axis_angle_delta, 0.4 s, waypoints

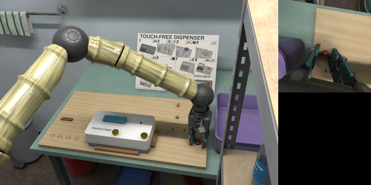R 527 -865 38, 1 0 -100, 32 95 0, 37. Base. Camera -252 -736 866, 80 10 -59, 6 -99 -8

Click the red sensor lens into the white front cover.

position: 0.1 0.1 -0.1; rotation: 0.45 0.89 0.02 0.7; gripper: 0.8
base: 0.0 0.0 0.0
